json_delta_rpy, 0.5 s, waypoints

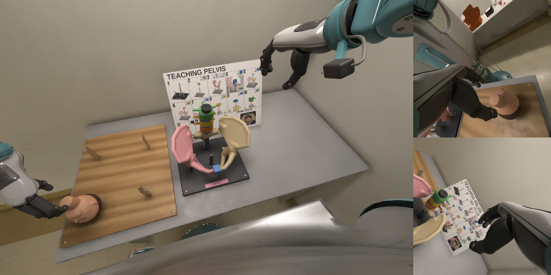R 415 -268 366, 20 -16 -97, 93 34 14, 46, tips 15 16 124, 24 77 125, 6 78 125. L 330 341 174, 1 -2 -100, 83 55 0, 68, tips 15 -5 125, 24 -89 126, 7 -88 125. Base. Head -15 55. Camera 143 -18 576, 55 -15 -82, -26 -97 0

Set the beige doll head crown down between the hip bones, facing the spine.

{"right": {"position": {"x": -7.7, "y": -41.8, "z": 12.3}, "rotation": {"roll": -2.2, "pitch": -2.6, "yaw": 20.3}, "thumb": {"thumb_x": -0.1, "thumb_y": 0.1, "thumb_z": 0.0}, "index": {"index_x": 0.0, "index_y": -0.2, "index_z": 0.0}, "middle": {"middle_x": -0.3, "middle_y": 0.3, "middle_z": -0.1}}, "left": {"position": {"x": 0.0, "y": 1.4, "z": -9.8}, "rotation": {"roll": 0.9, "pitch": -0.2, "yaw": -3.6}, "thumb": {"thumb_x": 0.1, "thumb_y": -0.1, "thumb_z": 0.0}, "index": {"index_x": 0.0, "index_y": -0.2, "index_z": 0.0}, "middle": {"middle_x": 0.0, "middle_y": -0.2, "middle_z": 0.0}}, "base": {"forward": -0.2, "left": 0.1, "turn_left": 0.0}}
